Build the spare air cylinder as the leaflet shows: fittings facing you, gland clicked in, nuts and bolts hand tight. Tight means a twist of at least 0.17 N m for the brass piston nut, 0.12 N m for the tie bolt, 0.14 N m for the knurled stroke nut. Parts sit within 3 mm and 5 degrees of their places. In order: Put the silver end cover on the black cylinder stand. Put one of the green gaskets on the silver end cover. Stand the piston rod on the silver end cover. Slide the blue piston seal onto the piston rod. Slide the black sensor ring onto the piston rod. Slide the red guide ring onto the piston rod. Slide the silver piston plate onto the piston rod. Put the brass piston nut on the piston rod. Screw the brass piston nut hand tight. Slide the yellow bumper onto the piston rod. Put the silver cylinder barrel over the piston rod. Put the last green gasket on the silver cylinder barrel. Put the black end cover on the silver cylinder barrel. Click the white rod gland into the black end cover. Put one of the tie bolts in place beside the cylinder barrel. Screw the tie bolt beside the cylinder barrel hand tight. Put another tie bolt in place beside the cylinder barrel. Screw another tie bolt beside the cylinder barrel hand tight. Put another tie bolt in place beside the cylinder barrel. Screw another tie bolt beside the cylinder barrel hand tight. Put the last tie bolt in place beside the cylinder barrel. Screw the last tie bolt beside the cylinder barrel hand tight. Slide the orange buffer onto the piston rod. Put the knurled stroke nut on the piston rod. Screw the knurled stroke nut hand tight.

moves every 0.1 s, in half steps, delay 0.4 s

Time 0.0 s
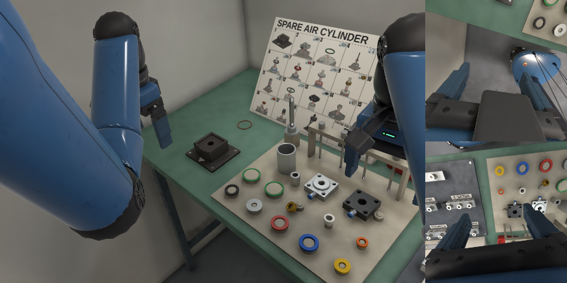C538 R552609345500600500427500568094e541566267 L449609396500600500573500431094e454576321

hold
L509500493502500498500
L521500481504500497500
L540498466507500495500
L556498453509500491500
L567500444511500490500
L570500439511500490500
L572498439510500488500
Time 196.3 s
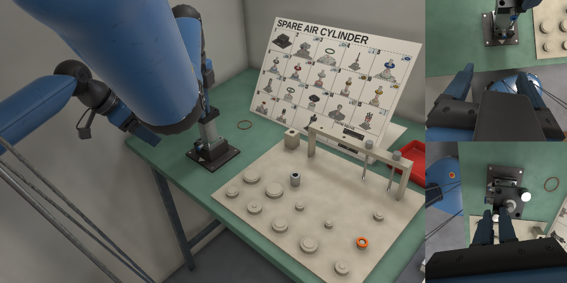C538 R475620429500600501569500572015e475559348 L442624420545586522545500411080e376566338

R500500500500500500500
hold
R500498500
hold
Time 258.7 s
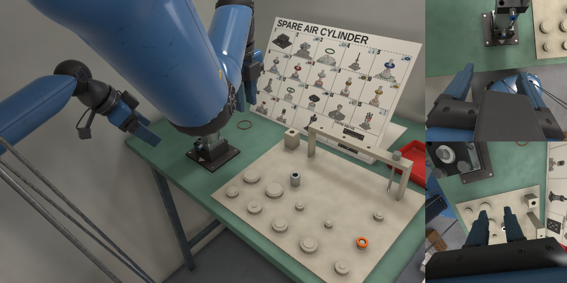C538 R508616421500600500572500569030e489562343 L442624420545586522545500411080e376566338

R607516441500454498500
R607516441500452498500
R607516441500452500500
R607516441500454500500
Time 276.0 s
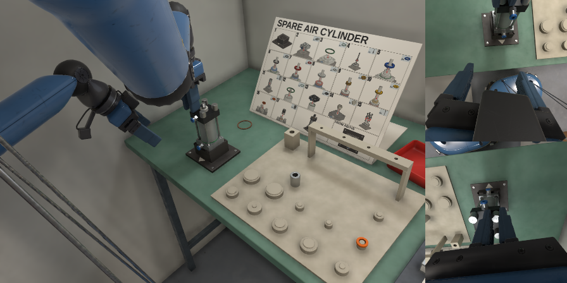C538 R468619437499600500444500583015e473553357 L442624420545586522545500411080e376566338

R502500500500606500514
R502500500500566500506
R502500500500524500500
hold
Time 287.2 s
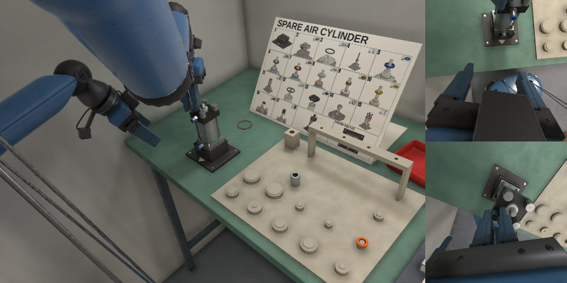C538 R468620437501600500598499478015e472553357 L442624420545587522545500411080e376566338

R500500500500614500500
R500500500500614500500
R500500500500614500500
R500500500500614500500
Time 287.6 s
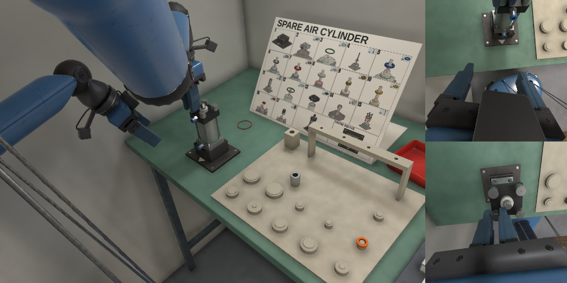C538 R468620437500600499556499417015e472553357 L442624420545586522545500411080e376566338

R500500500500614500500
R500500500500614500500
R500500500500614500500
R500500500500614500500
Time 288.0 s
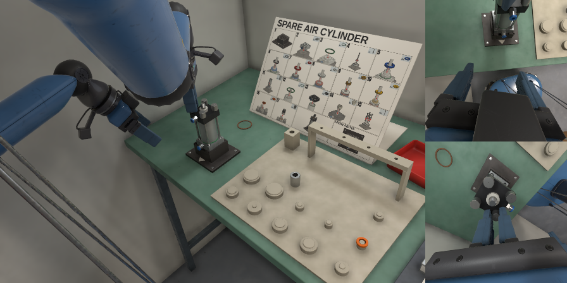C538 R468620437500600500473499404015e473553357 L442624420545586522545500411080e376566338

R500500500500614500500
R500500500498612500500
R500500500498612500500
R500500500500614500500
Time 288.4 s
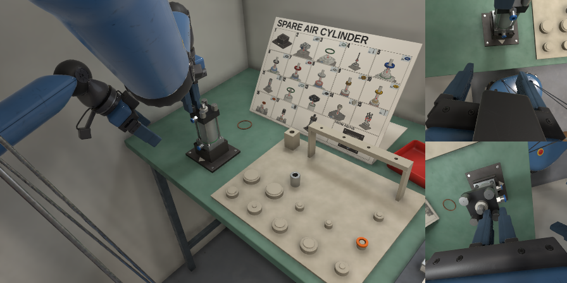C538 R468620436499600500409499458015e473553357 L442624420545586522545500411080e376566338

R500500500500614500500
R502500500500614500500
R502500500500614500500
R502500500500614500500
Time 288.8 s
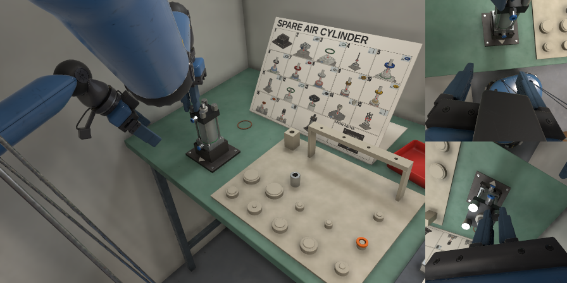C538 R468620436499600500409499542015e473553357 L442624420545586522545500411080e376566338

R502500500500614500500
R502500500500614500500
R502500500500614500500
R502500500500588500515
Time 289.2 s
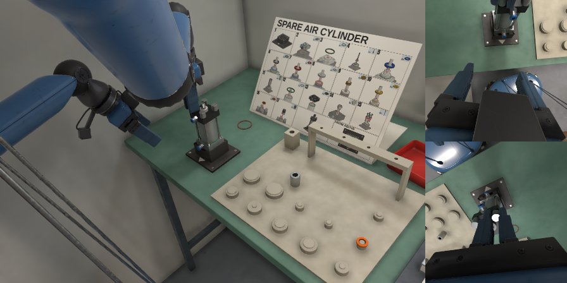C538 R468620437499600500473499596015e473553357 L441624420545586522545500411080e376566338

R502500500500542500506
hold
hold
hold
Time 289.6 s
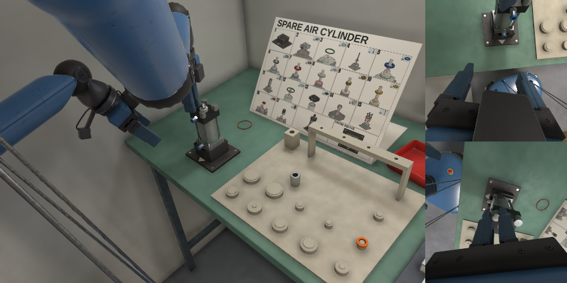C538 R468620437500600501553500585015e473553357 L442624420545586522545500411080e376566338

hold
R498500500
hold
R498494500500490500500
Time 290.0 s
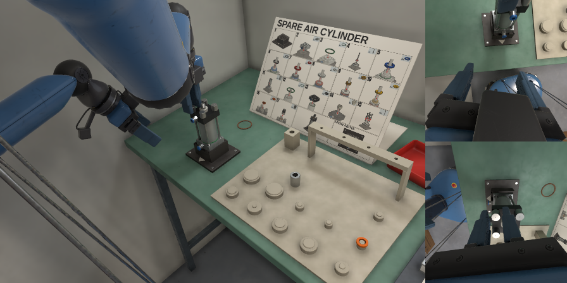C538 R468620437500600501562499579024e473553357 L442624420545586522545500411080e376566338

R500482500500472500500
R500478500500442500500
R500488500500410500500
R500496498500392500500
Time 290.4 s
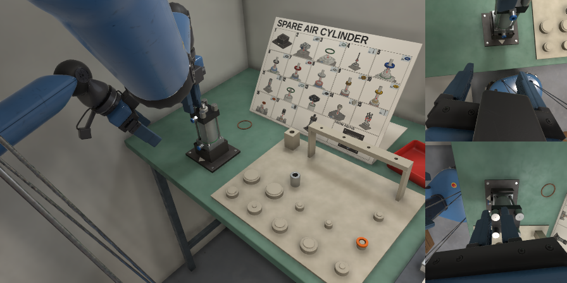C538 R468619437500600501559499580021e473553357 L442624420545586522545500411080e376566338

R500498498500386500500
R500500500500384500500
R500500500500384498500
R500500500500384498500
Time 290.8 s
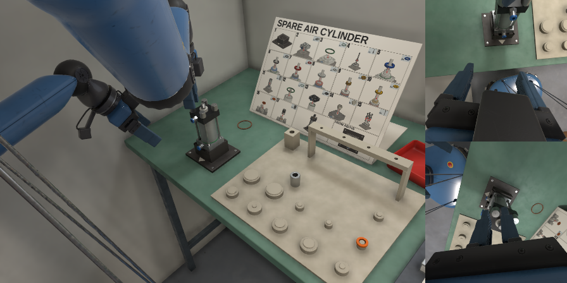C538 R468616437499600501503499600021e473554356 L442624420545587522545500411080e376566338

R500498500500384500500
R500498500500384500500
R500500500500384500500
R500500500500384500500
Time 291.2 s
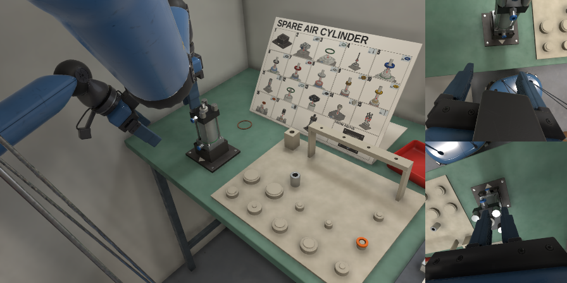C538 R468617437500600500425500566021e473553357 L442624420545587522545500411080e376566338

R500500500500384500500
R500500500500384500500
R500500500500384500500
R500500500500384500500
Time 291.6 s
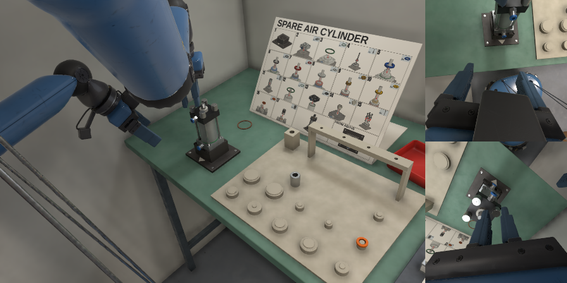C538 R468616437500600500401500484021e473553357 L442624420545587522545500411080e376566338

R500500500500384500500
R500500500500384500500
R500498500500384500500
R500498500500384500500
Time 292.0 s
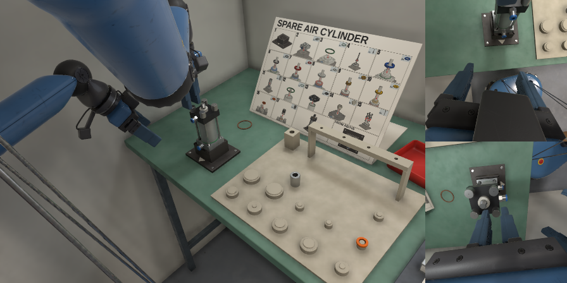C538 R468616436500600500449499414021e473553357 L442624420545586522545500411080e376566338

R500500500500384500500
R500500500500384500500
R500502500502384500500
R500508500502400500500
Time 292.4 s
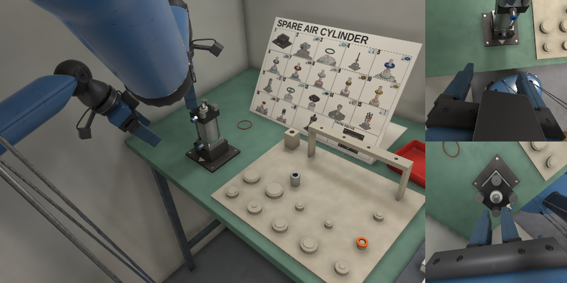C538 R468616437500600499534499406021e473553357 L442624420545587522545500411080e376566338

R500518498500428500500
R500518500500458500479
R500508500500484500500
hold
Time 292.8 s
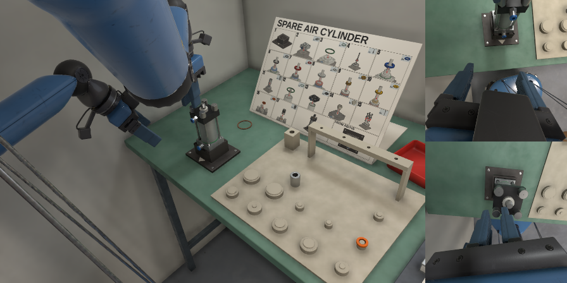C538 R468617437501600500593499462021e472553357 L442624420545586522545500411080e376566338

R500500500
hold
hold
R502500500500526500500
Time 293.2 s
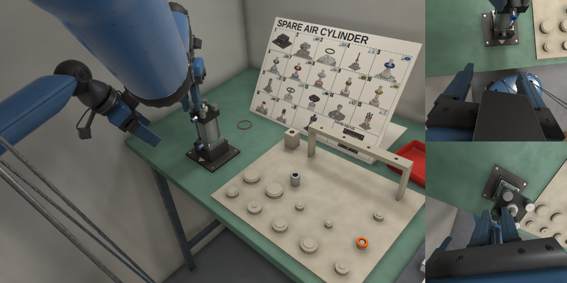C538 R468619437501600500598499481015e472553357 L442624420545587522545500411080e376566338

R502500500500574500500
R500500500500606500500
R500500500500616500500
R500500500500618500500
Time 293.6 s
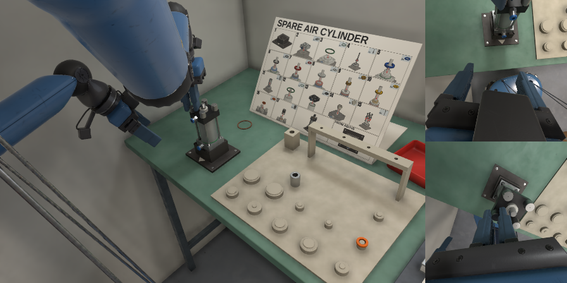C538 R468619437501600500598499478014e472553357 L442624420545586522545500411080e376566338

R500500500500618500500
R500500500500618500500
R500500500500618500500
R500500500500618500500
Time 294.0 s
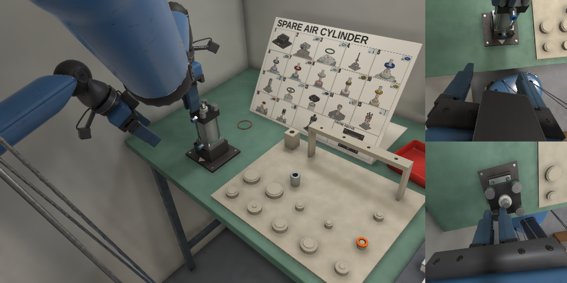C538 R468619437501600500554499416014e472553357 L442624420545586522545500411080e376566338

R500500500500618500500
R500500500500618500500
R500500500500618500500
R500500500500618500500
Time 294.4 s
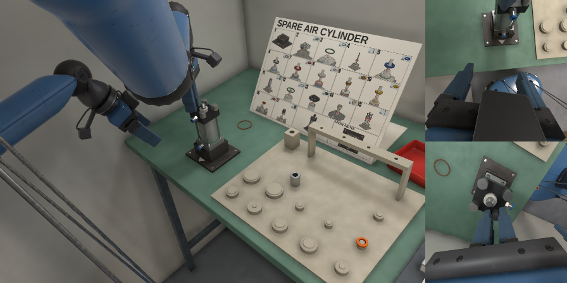C538 R468620436500600499457499410014e473553357 L442624420545586522545500411080e376566338

R500500500500616500500
R500500502500618500500
R500500502500618500500
R500502500500618500500
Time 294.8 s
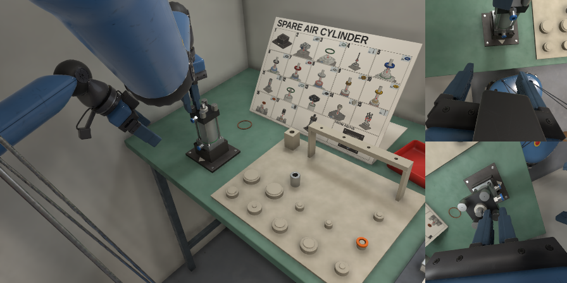C538 R468620436500600500403499477014e473553357 L442624420545586522545500411080e376566338

R502502500500618500500
R502502500500616500500
R502502500500618500500
R502502500500618500500
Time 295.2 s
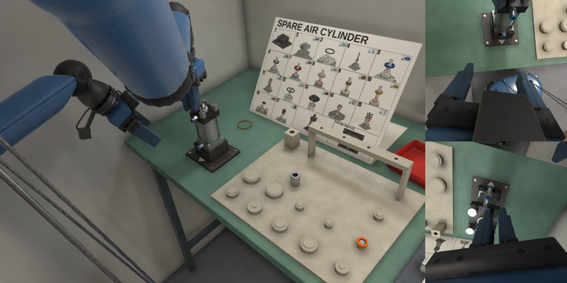C538 R468620437499600500421499561014e473553357 L442624420545586522545500411080e376566338

R502502500500618500500
R502502500500618500500
R502502500500618500500
R502502500500592500500
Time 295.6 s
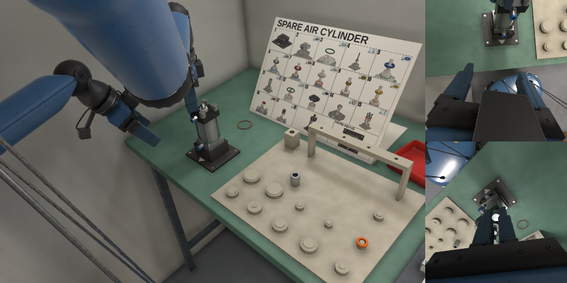C538 R468620437500600501498499600014e473553357 L441624420545586522545500411080e376566338

R500500500500546500500
hold
R500500502
hold
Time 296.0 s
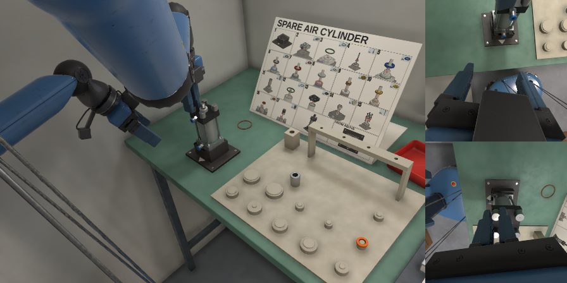C538 R468620436500600500571500571015e473553357 L442624420545586522545500411080e376566338

R500500502500514500500
R500500502500540500500
R500500502500546500500
hold
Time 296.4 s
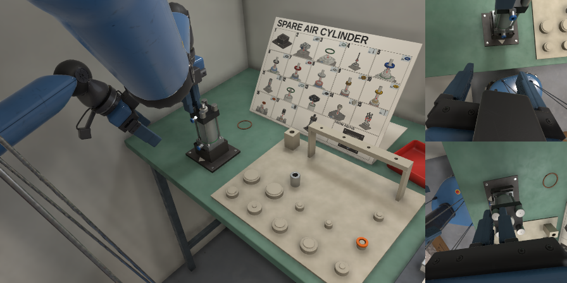C538 R468620436500600500574500567014e473553357 L442624420545586522545500411080e376566338

hold
R502500500500502500500
hold
hold
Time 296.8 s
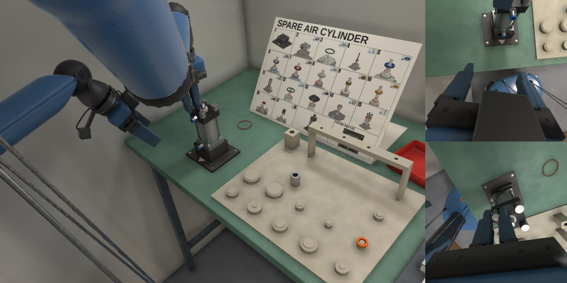C538 R468620437500600500588500547015e473553357 L442624420545586522545500411080e376566338

R502500500500522498500
R502500500500540498500
R500500500502530500500
hold
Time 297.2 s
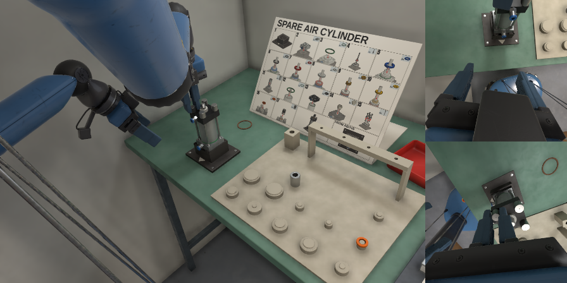C538 R468620437500600500588500547015e473553357 L442624420545586522545500411080e376566338

hold
R502500502500500500515
R502500502500500500506
hold
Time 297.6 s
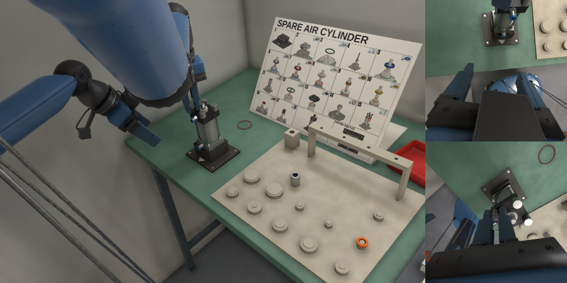C538 R468620436500600501596500529014e473553357 L442624420545586522545500411080e376566338

hold
hold
hold
R500498500500496500500
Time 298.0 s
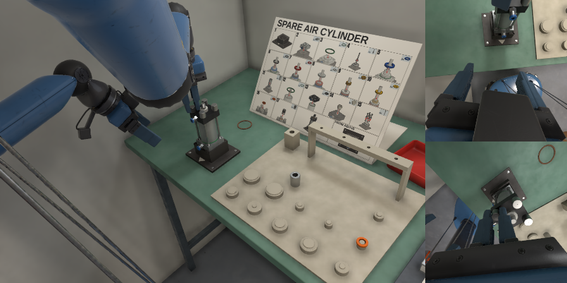C538 R468620436500600500596500529014e473553357 L442624420545586522545500411080e376566338

R500488500500480500500
R500478500500460500500
R500482500500430498500
R500492500500404498500
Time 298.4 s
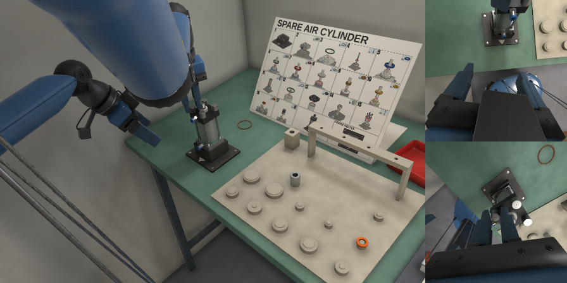C538 R468620437500600500595500530020e473553357 L442624420545586522545500411080e376566338

R500496500500392500500
R500498500500390500500
R500500500500392500500
R500502500500390500500
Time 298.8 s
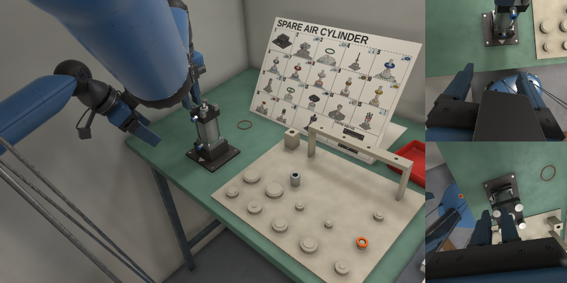C538 R468617437501600500569499572020e472553357 L442624420545586522545500411080e376566338

R500502498500390500500
R500504498500396500500
R500512500500418500500
R500518500500444500480
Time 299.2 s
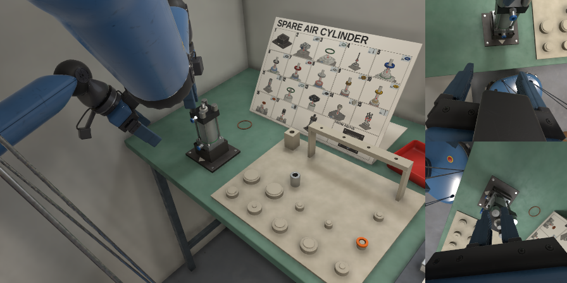C538 R468617437500600501493499600020e473553357 L442624420545587522545500411080e376566338

R500512500500472500500
R500504500
R500500500
R500500500500500500500
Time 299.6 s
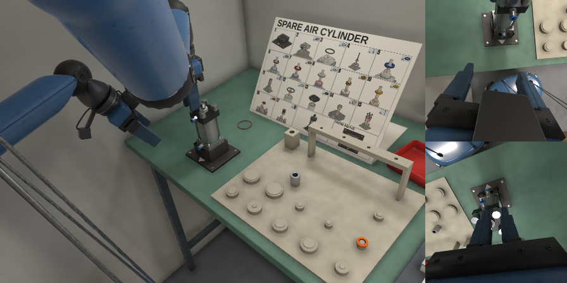C538 R468619437500600501436499577020e473553357 L442624420545586522545500411080e376566338

hold
R500500500500508500500
R500500500500546500500
R500500498500586500500
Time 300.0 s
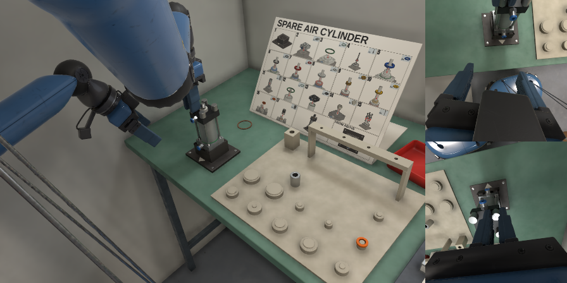C538 R468620437500600500433499575014e473553357 L442624420545586522545500411080e376566338

R500500498500606500500
R500500500500602500500
R500500500500564500500
hold
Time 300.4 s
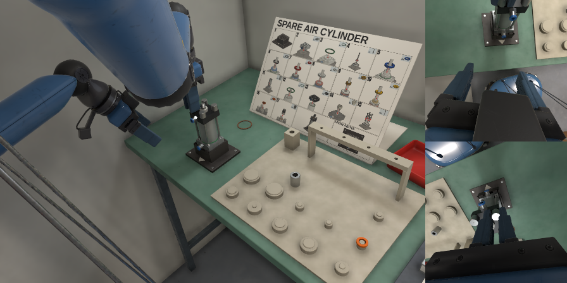C538 R468620437500600500461500592015e473553357 L442624420545587522545500411080e376566338

hold
hold
R500500500500502500514
R500500500500502500505
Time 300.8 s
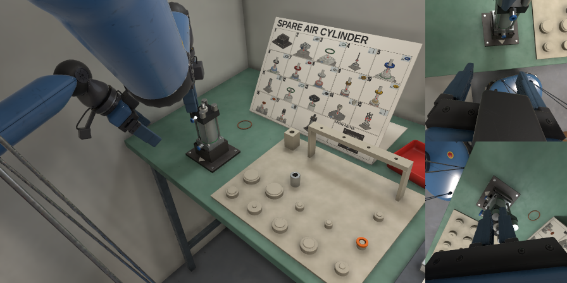C538 R468620437500600500508500600015e473553357 L442624420545586522545500411080e376566338

hold
hold
R500488500
R500466500
R511458489500502502517
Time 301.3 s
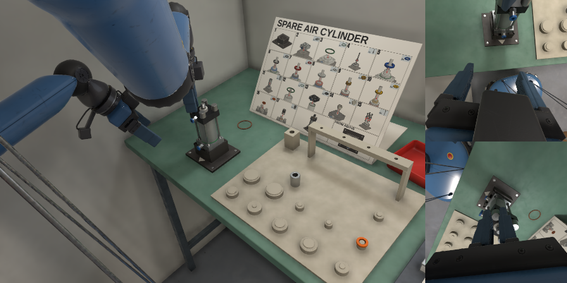C538 R468620437500600500509500600029e473553357 L442624420545586522545500411080e376566338

R527464469502508504500
R547486447503518510500
R563514430506530516500
R573536421508538519500
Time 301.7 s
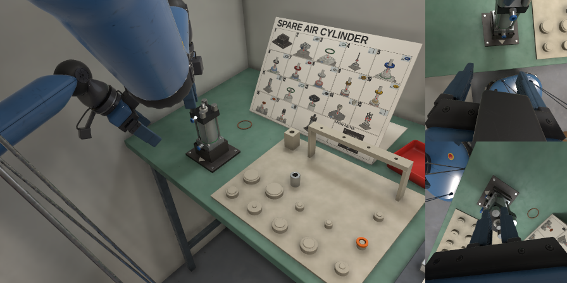C538 R469614436500600501510499600020e473554356 L442624420545586522545499411080e376566338

R574542418508542519500
R575540420508540519500
R575540422508540519500
R573540423508540519500
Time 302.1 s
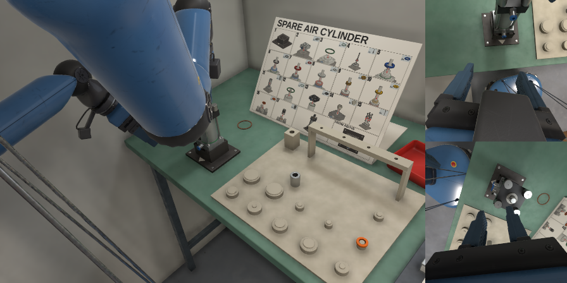C538 R479614424492600505526497596037e478562344 L442624420545586522545499411080e376566338

R573538423510540517500
R575538422511540515500
R577538424513540515500
R577538426517540512500
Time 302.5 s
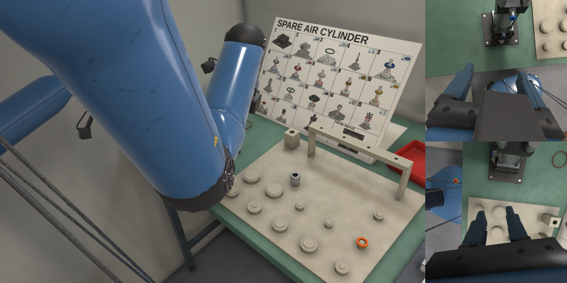C538 R498624405479596518558498581037e483571319 L442624420545586522545499411080e376566338

R579538424519540508500
R579538424517540508500
R579538426517540508500
R581538426519540508500
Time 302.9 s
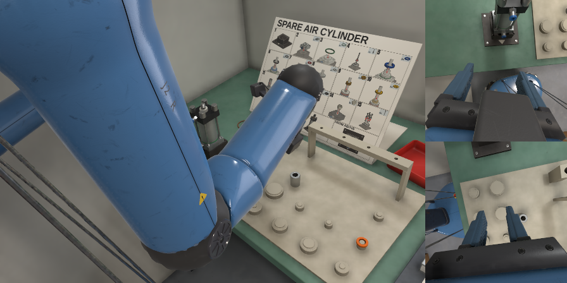C538 R514632388476590536580498559037e479574304 L442624420545586522545500411080e376566338

R583538424517540508500
R579536426515536507500
R575532428513530505500
R562526440510522503500
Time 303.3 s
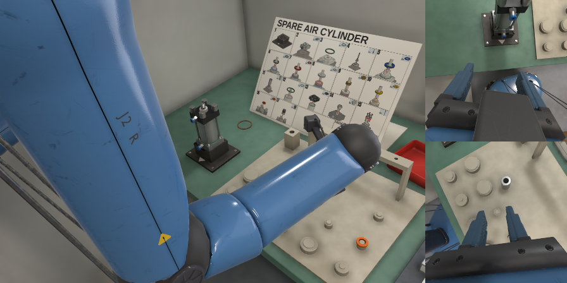C538 R532641371483582555595498532037e475574299 L442624420545586522545499411080e376566338

R546518457506514499500
R528510477502508498500
R511504491
hold
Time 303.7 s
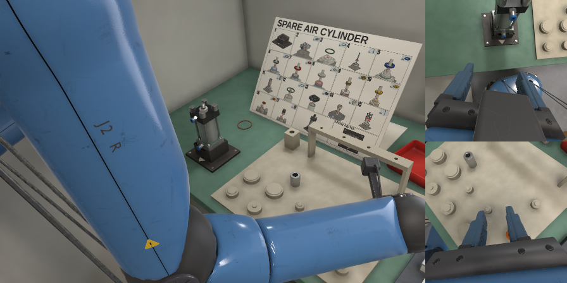C538 R547647355493575566600501509037e479574300 L442624420545586522545500411080e376566338

hold
R500510502500498500500
R500518500500496500500
R500520500
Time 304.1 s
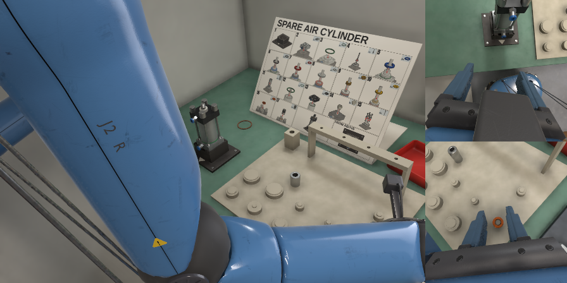C538 R551649352496574567600500505037e481574300 L442624420545586522545500411080e376566338

R500518500498500500479
hold
R498502500500500500500
hold
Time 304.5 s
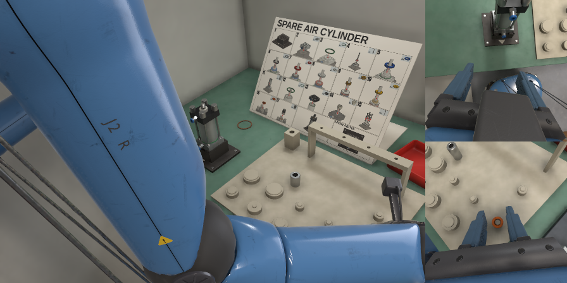C538 R551652352495574567600500507037e483573300 L442624420545587522545500411080e376566338

hold
hold
R500496500
R500478502
